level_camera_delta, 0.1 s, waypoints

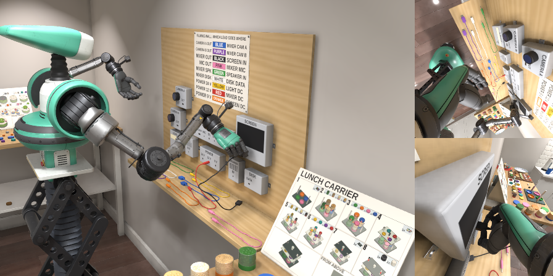R 139 513 1532, 46 87 18, 47 -7 -88, 6, tips 16 32 105, 18 62 109, 6 45 62, -10 43 56, -22 42 51. L -318 327 1938, 77 20 -60, 4 -96 -27, 20, tips 15 -29 124, 21 -64 125, 4 -65 125, -12 -65 122, -28 -67 109. Base. Camera 737, 0 28 96, 100 -1 0

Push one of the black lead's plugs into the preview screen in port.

R508501504501499500494t506522488i505476483m500499500r500500500l501500500 L504501502500501501499t500500500i500500500m500500500r500500500l500500500 B500500500
